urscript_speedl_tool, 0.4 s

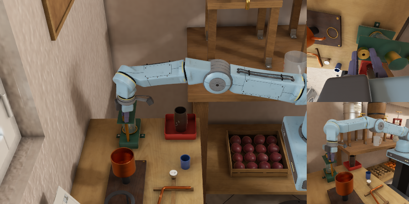R -171 1055 1225, -11 99 -1, -31 -3 95, 25. Camera 1224, -4 62 78, 100 6 0

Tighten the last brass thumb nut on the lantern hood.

speedl(in_tool([0.021, 0.007, 0.001, -0.13, 0.13, 1.77]), a=5)
rq_move(201)
